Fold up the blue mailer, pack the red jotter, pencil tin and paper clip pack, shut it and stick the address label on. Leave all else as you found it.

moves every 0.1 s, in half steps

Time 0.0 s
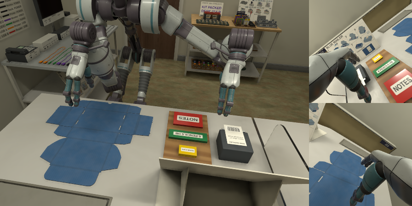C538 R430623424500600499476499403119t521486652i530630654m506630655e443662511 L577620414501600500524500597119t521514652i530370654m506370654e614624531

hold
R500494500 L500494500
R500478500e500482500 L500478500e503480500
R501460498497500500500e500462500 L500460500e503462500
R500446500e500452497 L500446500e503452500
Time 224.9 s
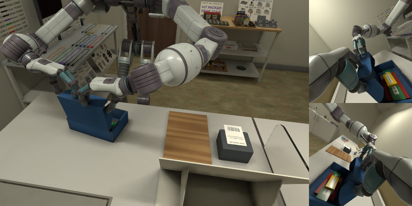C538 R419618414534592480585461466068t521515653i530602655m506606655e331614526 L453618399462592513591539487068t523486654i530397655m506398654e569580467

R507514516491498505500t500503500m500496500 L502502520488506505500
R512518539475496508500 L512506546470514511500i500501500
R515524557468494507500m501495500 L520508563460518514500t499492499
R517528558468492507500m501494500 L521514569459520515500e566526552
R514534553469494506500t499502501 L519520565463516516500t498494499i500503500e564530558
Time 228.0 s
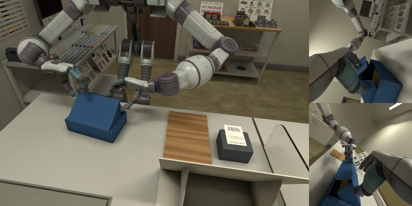C538 R421628432544585472579448468067t522514653i530602655m506602654e324623550 L465637430429562466566541438068t522486653i530398654m506397654e600603504

R483548442525506492500
R488550461510504498500
R491538480
R496518492
R500504497
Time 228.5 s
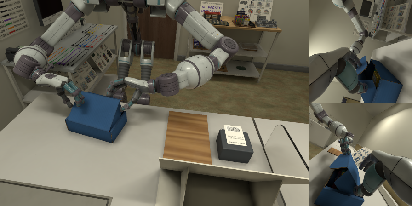C538 R418637424546586478577449462067t522514653i530602655m506602654e329626544 L465637430429562466566541438068t522486653i530398654m506397654e600603504

hold
hold
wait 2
R499500502
R500500503
hold
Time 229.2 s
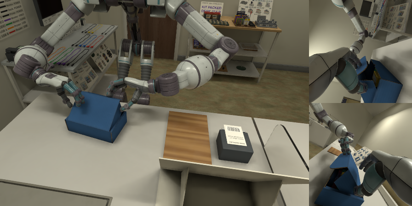C538 R418636424546586478577449462067t522514653i530602655m506602654e329625544 L465637430429562466566541438068t522486653i530398654m506397654e600603504

hold
R503514505500502497500
R505528509497504495500
R505532509497504495500
R505526507498504496500
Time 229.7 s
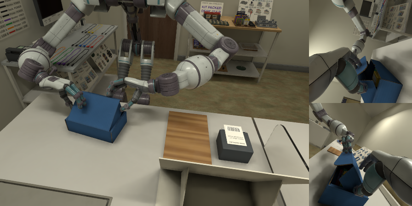C538 R419641426548584475575446461067t522514653i530602655m506602654e330629548 L465637430429562466566541438068t521486653i530398654m506397654e600603504

R506522502 Li500501500
R504522501e500502503 L499500502500498497500
R503522500 L491500514499490479500
R504520498502498501500 L485498524502480460500
Rt500495500 L483494530500476456500t500499501i500501501
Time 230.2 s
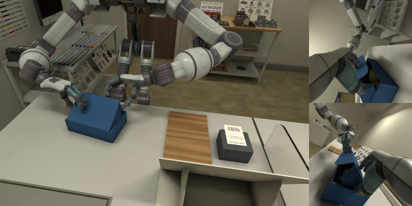C538 R419643426546585476576448460063t521518653i530602655m506602654e329628549 L464637434446574460579527445071t521489653i530398655m506397654e603595501

Rt501493500 L484496529500478459500t500497501i500500501
R507516498500498497500 L484498529502480460500i500499500
R507516498t501491501 L484498526503478458500t500499500m500501501e476462454
Rt501491501 L481502523503478461500m500500501e462496455
Rt501491501 L469512516503482468500e447518454
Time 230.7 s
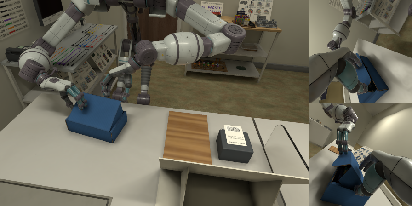C538 R420643426546586477576448461064t521517653i530602655m506602654e330628548 L461637441484587453593497462068t521487654i530398655m506400654e599583491

Rt501490501 L458522507501488477500t501497500m500498501
Rt502489501 L454528499t500499500
R504518498498500499500t502489501 L461530494501498496500m500495501
R507520498502496501500t502488501 L478526492
R508520499503492505500t502487500 L491520495m499494501
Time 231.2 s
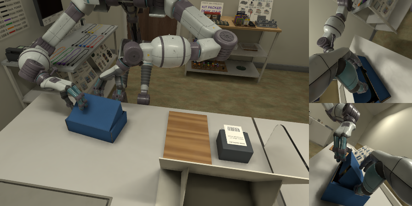C538 R420643426545587478578450462064t521517653i530602655m506602654e330627547 L453643442492588452593490466067t521486654i530398655m506399654e588588483

R510522498505490507500t502486500 L498516496
R508522499505490507500t502486500 L498516496
R508522499505492507500t502486500 L500516497
R508522499504492508500 L501516498
R507524501505492509500 L501516498
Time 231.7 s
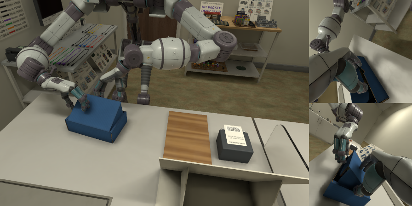C538 R421644426537591485585460466068t522514653i529602655m506602654e330624540 L453646443492588452593490466069t521486654i530398655m506396655e588590484

R506524502505492509500t501488500 L501516498
R506524502505492509500 L500512500m499500500
R506524502505494509500 L500510500
R504524501504494511500i501500499 L500510500m499501500
R503524503504494511500 L500510500
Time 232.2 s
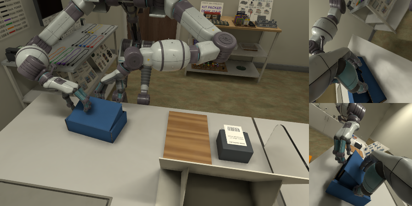C538 R422645427529595490590470470073t522508654i529603654m506602654e331621534 L453649444492588453593490466069t521486654i530398655m506396655e588591485

R503522503 Lm499502500
R503510500502498501500t499502499
Rt499508500i501499501
R502508501t499510500 Lm499502500
Rt499510500
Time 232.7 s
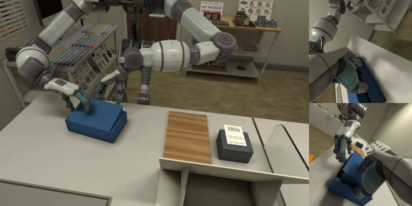C538 R422647427528595491591470470075t522508653i530604654m506602654e331621534 L453649444492588453593490465068t521486654i530398655m506398655e588592485

Rt499510500i501497501
Rt500509500
Rt500509500i501495500 Lm499500499
Rt501508500 Lm499499499
Rt501509500i501494500 L507494504502498501500
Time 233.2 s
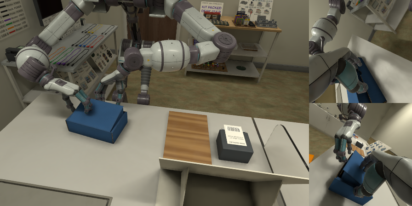C538 R422647427528596491591470470071t521511653i530605655m506602654e331621534 L453649444492588453593490466068t521486654i530398655m506398654e589592485

Ri501493500 L525476523503496503500
R506508502502492507500 L548458527508488506500
R512508502503478521500i500494499 L567450506519472518500m501500501e571464553
R519512502506468531500 L579450477528460528500
R519516502508468538500 L583454462531454531500
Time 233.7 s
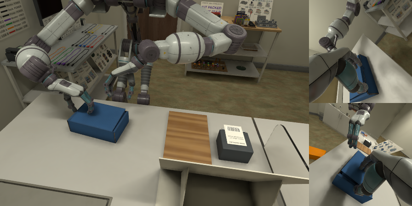C538 R423648428514599497598486485063t522517653i531599654m506602654e334617526 L468638445488593465599508488068t521486654i530398655m506398655e603585495

R513516503506476536500t500502499i500499500 L577458460533454529500
R506512502504488524500 L568462465528460526500
R500508503502494510500t499500500i499503501m500501501 L550470474520470519500
R497510503t499499500 L526484485511484512500
Rt500497501i499504501 L508496494503494505500
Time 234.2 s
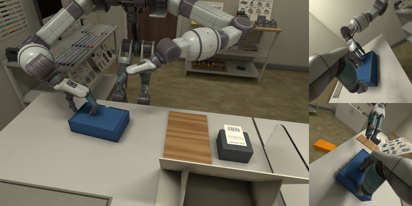C538 R424649428501600499600499493062t521518653i530599655m505601654e337613518 L481630439480596479595524517068t521486654i530398655m506398655e614578508

Rt500496500i500504500m500502501
hold
Rt500498500i500505500m500502502
Rm501502502
Rm501503502
Ri500499500
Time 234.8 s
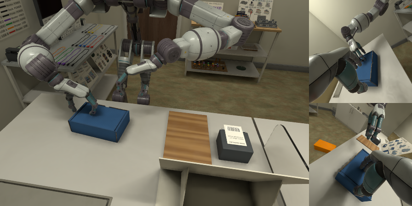C538 R424649428502600499600498493068t521513653i530604655m506601654e337613518 L481630439479595478595525517068t521486654i530398655m506398655e615578508

Ri500498500m501504502
hold
Lt500502500i499497500m500503499
Rm501505502 Lt500510501i497489501m500521489
Lt500519500i495482500m501540469
Lt500522499i493482499m502541448
Lt500518497i494484497m502526456
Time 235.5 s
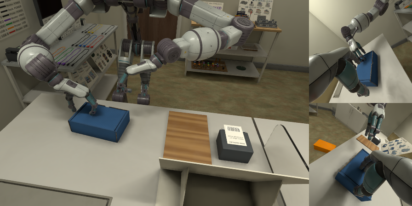C538 R424649428502600499600498493068t521513653i530603655m506601654e337613518 L481630439479595478595525517074t521503654i525380655m507437623e615578508

Rm500505502 Lm501509471
Li499495499
Rm500506502 Lt500502500m501500494
hold
hold
